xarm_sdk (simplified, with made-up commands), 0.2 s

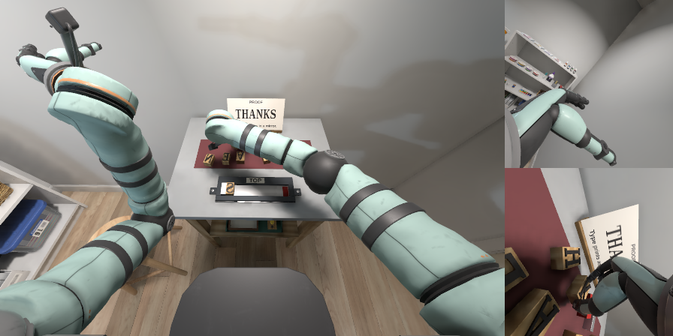R 608 1 27, -4 -52 -85, 100 -7 0, 21, tips 13 16 104, 13 63 105, 6 37 57. L 512 335 369, 98 21 -3, 21 -98 0, 81, tips 13 10 103, 18 -89 104, 3 -89 105. Base. Head 0 45. Camera 171 1 500, 56 0 -83, 0 -100 0
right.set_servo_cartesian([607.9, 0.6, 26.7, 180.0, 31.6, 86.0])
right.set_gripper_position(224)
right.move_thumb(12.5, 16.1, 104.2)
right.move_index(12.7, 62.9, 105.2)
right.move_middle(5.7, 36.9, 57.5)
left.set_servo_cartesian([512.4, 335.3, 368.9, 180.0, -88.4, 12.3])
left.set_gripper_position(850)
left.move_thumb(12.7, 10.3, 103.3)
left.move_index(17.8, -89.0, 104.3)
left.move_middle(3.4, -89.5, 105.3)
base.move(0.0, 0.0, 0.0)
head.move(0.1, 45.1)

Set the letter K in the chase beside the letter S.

right.set_servo_cartesian([605.2, 1.6, 45.1, 180.0, 31.4, 87.0])
right.set_gripper_position(68)
right.move_thumb(13.7, 34.7, 100.1)
right.move_index(14.7, 45.0, 101.2)
right.move_middle(5.6, 36.8, 56.4)
left.set_servo_cartesian([512.4, 335.2, 368.9, 183.5, -88.5, 8.9])
base.move(-0.1, 0.0, 0.0)
head.move(0.2, 45.1)
